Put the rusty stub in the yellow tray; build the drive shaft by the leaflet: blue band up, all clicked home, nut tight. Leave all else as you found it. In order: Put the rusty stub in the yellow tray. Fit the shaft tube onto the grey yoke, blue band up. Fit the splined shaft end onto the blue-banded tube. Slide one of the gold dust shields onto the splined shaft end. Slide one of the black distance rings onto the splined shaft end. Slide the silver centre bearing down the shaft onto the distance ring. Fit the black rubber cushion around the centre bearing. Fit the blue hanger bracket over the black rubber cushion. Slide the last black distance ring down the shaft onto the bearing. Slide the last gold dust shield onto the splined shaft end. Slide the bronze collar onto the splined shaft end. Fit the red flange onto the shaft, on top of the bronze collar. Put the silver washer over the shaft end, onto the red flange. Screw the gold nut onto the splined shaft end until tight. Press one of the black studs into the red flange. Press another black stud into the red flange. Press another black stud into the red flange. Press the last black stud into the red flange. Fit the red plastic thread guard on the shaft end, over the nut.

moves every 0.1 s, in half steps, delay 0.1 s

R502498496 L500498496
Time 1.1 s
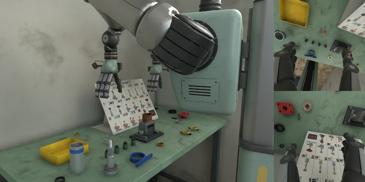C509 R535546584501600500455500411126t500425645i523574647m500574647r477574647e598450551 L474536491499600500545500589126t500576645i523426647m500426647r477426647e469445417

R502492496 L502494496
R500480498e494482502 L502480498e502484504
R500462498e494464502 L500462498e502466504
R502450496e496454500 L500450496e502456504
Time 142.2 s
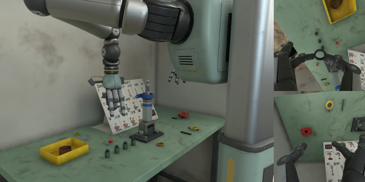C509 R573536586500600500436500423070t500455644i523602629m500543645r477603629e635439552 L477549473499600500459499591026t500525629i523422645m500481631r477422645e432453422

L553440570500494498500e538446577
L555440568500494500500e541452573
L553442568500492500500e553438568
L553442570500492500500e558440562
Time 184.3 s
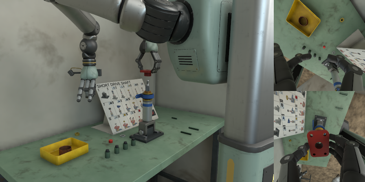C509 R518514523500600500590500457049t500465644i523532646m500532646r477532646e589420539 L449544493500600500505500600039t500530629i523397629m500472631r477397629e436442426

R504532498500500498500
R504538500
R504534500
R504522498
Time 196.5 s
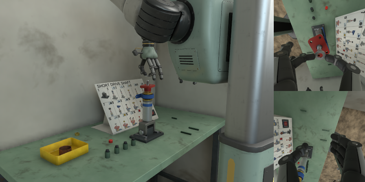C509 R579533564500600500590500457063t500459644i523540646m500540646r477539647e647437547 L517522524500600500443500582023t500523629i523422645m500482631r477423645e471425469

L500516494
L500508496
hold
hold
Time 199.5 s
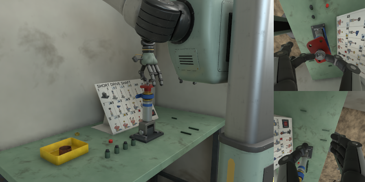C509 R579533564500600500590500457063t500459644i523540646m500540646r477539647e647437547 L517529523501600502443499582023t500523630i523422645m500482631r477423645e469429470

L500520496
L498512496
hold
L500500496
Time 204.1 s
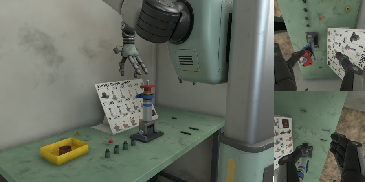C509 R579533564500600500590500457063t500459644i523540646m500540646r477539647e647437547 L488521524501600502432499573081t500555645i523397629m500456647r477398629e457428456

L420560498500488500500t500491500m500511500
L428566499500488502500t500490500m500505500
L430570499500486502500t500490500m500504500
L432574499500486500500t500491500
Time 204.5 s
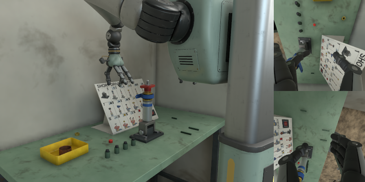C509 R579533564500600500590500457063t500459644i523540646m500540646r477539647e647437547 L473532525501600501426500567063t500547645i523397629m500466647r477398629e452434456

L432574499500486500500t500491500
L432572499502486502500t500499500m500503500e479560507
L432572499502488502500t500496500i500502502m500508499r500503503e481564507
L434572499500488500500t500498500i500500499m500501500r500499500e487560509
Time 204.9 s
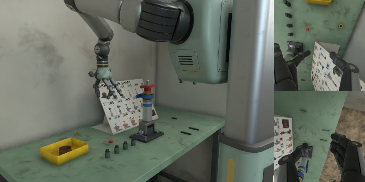C509 R579533564500600500590500457063t500459644i523540646m500540646r477539647e647437547 L456551525500600501418500558052t500539645i523397629m500468647r477398629e447449457

L434572499500486500500t500499500e489566509
L432574499500486502500t500496500m500496500e493570512
L434574499500486502500i500496497e501562516
L434572501502488502500i500496496e505566516
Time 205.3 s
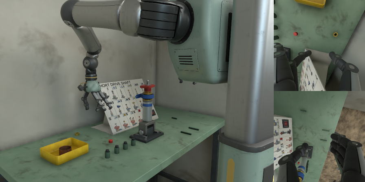C509 R579533564500600500590500457063t500459644i523540646m500540646r477539647e647437547 L443565526501600500413501550050t500537645i523401632m500470647r477398630e445460458

L434570501502488502500e507572521
L438564499500488500500i500499499
L446558498500488500500
L464540499502492502500
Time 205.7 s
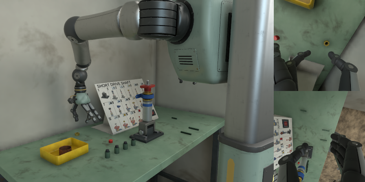C509 R579533564500600500590500457063t500459644i523540646m500540646r477539647e647437547 L426583526501600499409501541048t500534645i523397629m500468646r477399630e448477463

L478522498502496502500
L490508497
hold
hold
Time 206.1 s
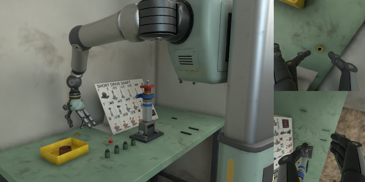C509 R579533564500600500590500457063t500459644i523540646m500540646r477539647e647437547 L422587526500600500407500538048t500534645i523397629m500468646r477399630e449480465

hold
hold
L502500498
L504500498
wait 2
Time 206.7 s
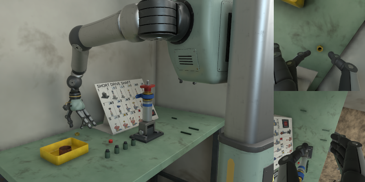C509 R579533564500600500590500457063t500459644i523540646m500540646r477539647e647437547 L422588527500600500408500538048t500534645i523397629m500468646r477399630e450480465

hold
L500504498t500496500m500503500
L500514500t500495500m500505500
L502524500500502500500t500495500e519536517
L502530502t500495500m500505500
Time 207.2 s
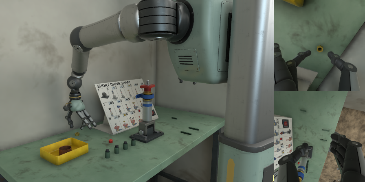C509 R579533564500600500590500457063t500459644i523540646m500540646r477539647e647437547 L423589527500600500408500538044t500532645i523397629m500470646r477399630e450481466

L500530500t500495500m500505500
L502524500t500497499m500503499r500499499
L500516498t500492498i500504503m500510497r500501501
L502512498500502500500t500499500i500501500m500500501r500499498
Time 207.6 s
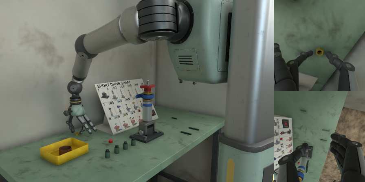C509 R579533564500600500590500457063t500459644i523540646m500540646r477539647e647437547 L422596528500600500408500539034t500527645i523397629m500475646r477399631e454488468

L500506498t500495499i500502501m500507499r500499499
Lt500501501i500497498m500497502r500497497
Li500499499r500497497
Lt500500501i500498499m500499501
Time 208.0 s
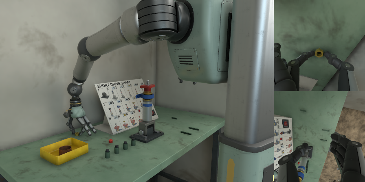C509 R579533564500600500590500457063t500459644i523540646m500540646r477539647e647437547 L422597528500600500408500540026t500523644i523398629m500480646r477400632e456490469

Lt500496500m500504500
L502500496t500496500m500505500
Lt500495500m500505500
Lt500496500m500505500
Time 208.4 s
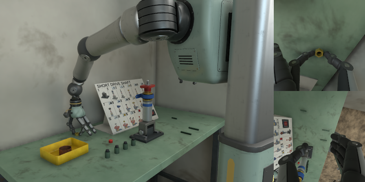C509 R579533564500600500590500457063t500459644i523540646m500540646r477539647e647437547 L422597528500600500408500540023t500522645i523397629m500481646r477401632e456490469

Lt500496500m500505500
Lt500498499m500504498
L502500494t500492497i500503503m500512495r500499499
Lt500487495i500506505m500520491r500502502
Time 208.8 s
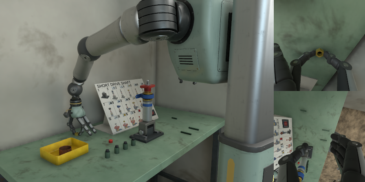C509 R579533564500600500590500457063t500459644i523540646m500540646r477539647e647437547 L422597528500600500408500540019t500520645i523397629m500483647r477401632e456490469

Lt500485494i500508506m500521490r500505504
Li500507505m500521491r500506505
Li500506505r500506504
Li500507504r500505503
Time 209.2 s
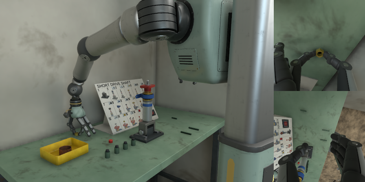C509 R579533564500600500590500457063t500459644i523540646m500540646r477539647e647437547 L422597528500600500408500540016t500519644i523405635m500485646r477406637e456490469

Li500507504r500503502
Li500507504
Li500507504r500498498
Li500507504
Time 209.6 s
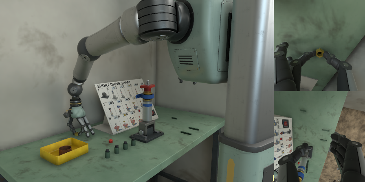C509 R579533564500600500590500457063t500459644i523540646m500540646r477539647e647437547 L422597528500600500408500540016t500519644i523413640m500485646r477414642e456490469

Li500507504
L502498494i500506503
hold
hold
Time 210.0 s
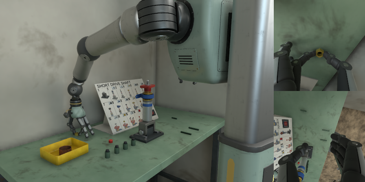C509 R579533564500600500590500457063t500459644i523540646m500540646r477539647e647437547 L423597528500600500408500540016t500519644i523421645m500485646r477416643e456489469

hold
L502486496
L504470496
L518444495500498500500
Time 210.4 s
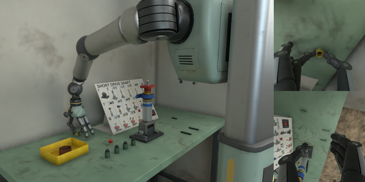C509 R579533564500600500590500457063t500459644i523540646m500540646r477539647e647437547 L423595528500600500408500540016t500519644i523422645m500485646r477416643e454487468

L539426493
L553412494500498500500
L565410495500498500500
L570408497500498500500
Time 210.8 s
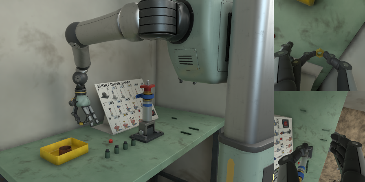C509 R579533564500600500590500457063t500459644i523540646m500540646r477539647e647437547 L431580527500600500408500538016t500519644i523422645m500485646r477416643e447477462

L571414495500498498500
L573412495500496498500e497446490
L573412495e506438500
L571414493498498500500e512438505
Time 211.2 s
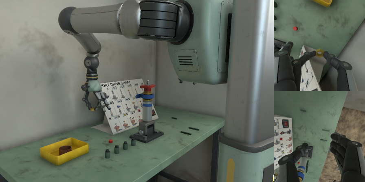C509 R579534564500600500590500457063t500459644i523540646m500540646r477539647e647437547 L447561527499600501407499536016t500519644i523422645m500485646r477416643e443464456

L573412495e520428507
L575414495498498498500e527422510
L571414495498496498500e529426508
L571412495e532428506
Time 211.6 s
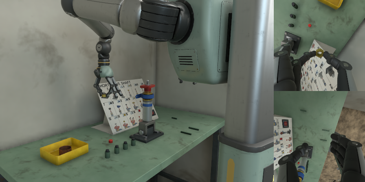C509 R579533564500600500590500457063t500459644i523540646m500540646r477539647e647437547 L463542526500600500406500535016t500519644i523422645m500485646r477416643e446449456

L571414493e536432507
L575416495500498500500e542432507
L579424494500496500500e546436507
L587432494e545448511
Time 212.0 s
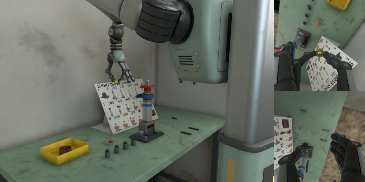C509 R579533564500600500590500457063t500459644i523540646m500540646r477539647e647437547 L479524525499600501406499533016t500519644i523422645m500485646r477416643e454433457

L595442493498498498500e551450514
L599462493e551462522
L603480493500498500500
L601498493500498500500
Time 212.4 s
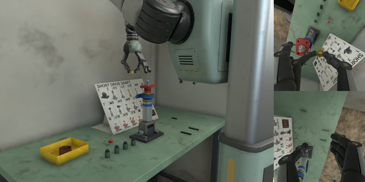C509 R579533564500600500590500457063t500459644i523540646m500540646r477539647e647437547 L500513524500600500405500531016t500519644i523422645m500485646r477416643e464422459

L589512494500498500500
L557520494
L527522494500498498500
L508514497
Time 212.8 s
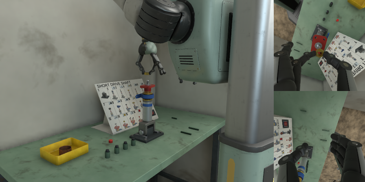C509 R579534564500600500590500457063t500459644i523540646m500540646r477539647e647437547 L517516524499600500405499530016t500519644i523422645m500485646r477416643e472422466

hold
hold
L500498496
L500500496
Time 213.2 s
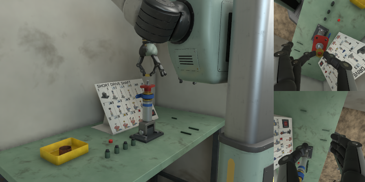C509 R579533564500600500590500457063t500459644i523540646m500540646r477539647e647437547 L517518523500600500404500529016t500519644i523422645m500485646r477416643e471424467

L500512498500500498500
L500524500
L498524500
L500518498
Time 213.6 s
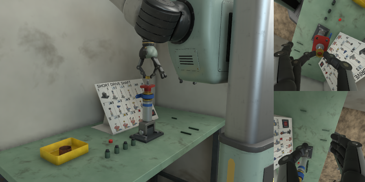C509 R579533564500600500590500457063t500459644i523540646m500540646r477539647e647437547 L517521524501600500404501529016t500519644i523422645m500485646r477416643e471425468

L500512496
L500508496
L500508496
L500510496
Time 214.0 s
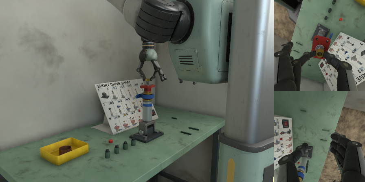C509 R579533564500600500590500457063t500459644i523540646m500540646r477539647e647437547 L517524524501600500404501529016t500519644i523422645m500485646r477416643e470427469

L500510496e502502502
L500508496
L500504496
hold
